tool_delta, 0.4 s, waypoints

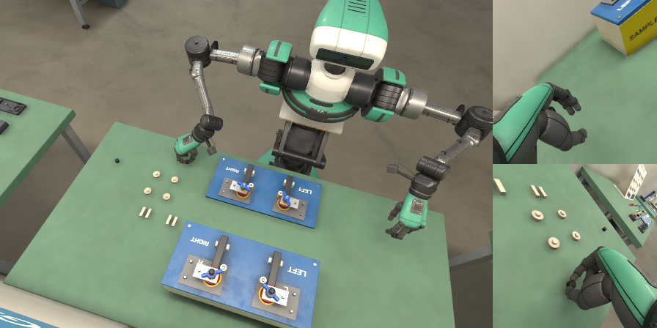R -156 974 604, 0 100 0, -97 0 -25, 2, tips 15 34 124, 16 60 125, 6 44 68, -9 40 61, -21 40 55. L 534 838 311, -1 100 -1, 27 1 96, 32, tips 15 -23 124, 24 -70 126, 6 -70 126, -10 -40 66, -21 -39 60. Base. Camera 990, 7 85 52, 100 -8 0

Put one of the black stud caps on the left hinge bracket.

R500500494500500500498t501503499i500498499m500500499r499502498l500500498 L501500500500500500499t500501500i500501500m500501500r500500500l500500500 B500500500
